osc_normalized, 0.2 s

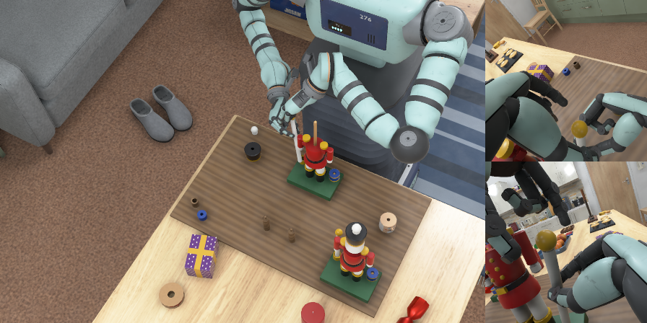R 325 -78 144, 32 90 -29, 94 -28 18, 1, tips 13 30 104, 14 49 105, 5 38 53. L 315 -89 209, -7 -20 -98, -94 34 0, 42, tips 13 -2 105, 13 -76 105, 5 -36 62. Base. Camera 1242 452 1755, -41 -32 -85, -50 86 -9

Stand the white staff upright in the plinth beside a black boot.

[0.000, 0.000, 0.000, 0.000, 0.000, 0.000, 1.00, 0.000, 0.000, 0.000, 0.000, 0.000, 0.000, 0.000, 0.000, 0.000, 0.009, 0.034, 0.185, 0.000, 0.000, 0.000, -0.03, 0.000, 0.000, 0.000, 0.000, 0.000, 0.000, 0.000, 0.000, 0.000, 0.000, 0.000, 0.000]
